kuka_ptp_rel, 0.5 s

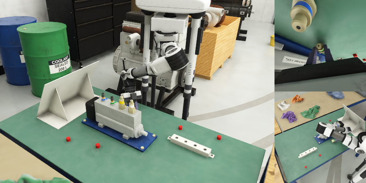R joints -24 103 120 143 118 90 14, 540 -104 42, 39 30 -87, -68 73 -6, 24. Torso joints 669. Base. Camera 1612 250 809, -83 -26 -48, -30 95 1

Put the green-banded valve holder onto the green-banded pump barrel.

PTP_REL {A1 -29.10, A2 -2.07, A3 -15.08, A4 1.83, A5 -15.11, A6 -22.24, A7 15.73}
GRIP(0.3)
